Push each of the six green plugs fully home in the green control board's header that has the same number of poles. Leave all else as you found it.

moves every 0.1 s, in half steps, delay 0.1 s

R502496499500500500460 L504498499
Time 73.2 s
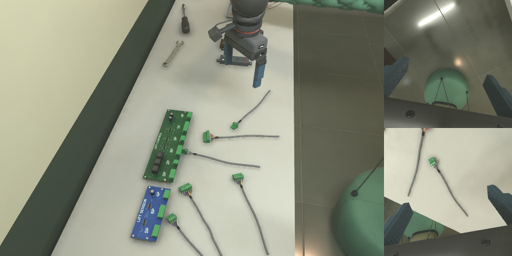C547 R533639430500600500445500584110e570627543 L596634294500600500445500584110e699630241

R499502496500504500460e492498488
R494510487500508500460e490490489
R482524477500516500460e487502479
R470538466500524500463e478516461
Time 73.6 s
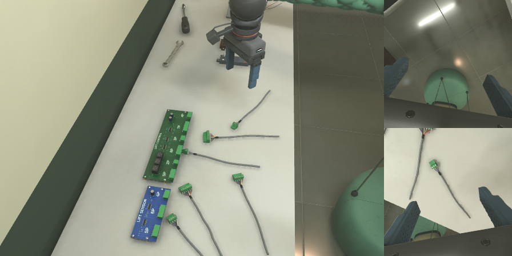C547 R532641428500600500449500586076e570626542 L597634294500600500445500584110e699631241

R462552456500530500500e475532451
R461554454501532502500
R459556453501534502500
R459556453499534503500
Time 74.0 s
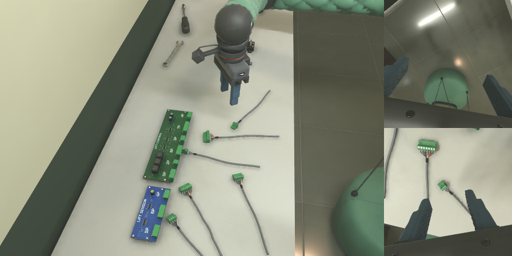C547 R523652419500600501469500595050e566630535 L596634294500600500445500584110e699630241

R461556454499534503500
R465556457498534501500
R471548465500528500500
R482532477501518502500
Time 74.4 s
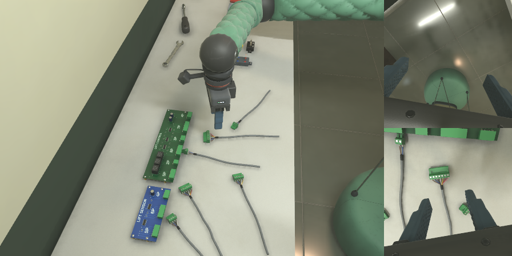C547 R515665410501600500493500600050e562637525 L597634294500600500445500584110e699630241

R492516488501510502500 L503496501
hold
hold
hold
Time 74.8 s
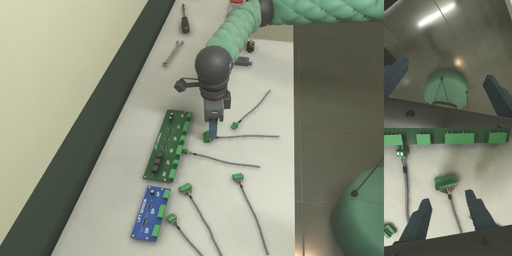C547 R513669408500600500500500600050e561639522 L596634294500600500445500584110e699630241

hold
hold
R502496499
R504494499
R504492501
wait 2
